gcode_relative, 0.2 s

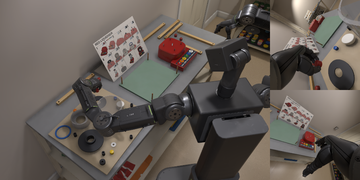R 450 -153 1286, 0 0 -100, 94 35 0, 81, tips 13 -10 103, 18 89 104, 3 90 105, -11 90 102, -24 88 86. L 454 558 979, 27 7 -96, -68 72 -14, 15, tips 13 -26 104, 20 -54 106, 5 -53 105, -9 -35 48, -18 -35 43. Base. Camera -547 452 2051, 67 -8 -74, -14 -99 -1

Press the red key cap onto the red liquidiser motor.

T2 G91 G1 X29.0 Y-9.2 Z-0.1 A0.4 B0.0 C-2.4 S0.3
